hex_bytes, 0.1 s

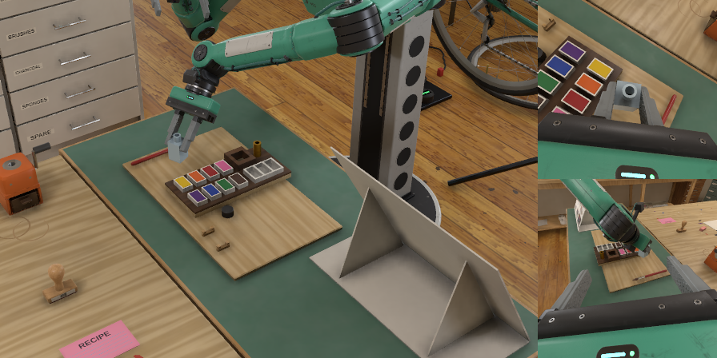R -209 900 1882, 24 31 -92, -93 -19 -31, 110. L -205 1079 1570, -37 72 -59, -86 -2 52, 32. Camera 1975, 0 60 80, 100 0 0

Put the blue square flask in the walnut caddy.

8008008008008008000007A87457787767E087CCC6
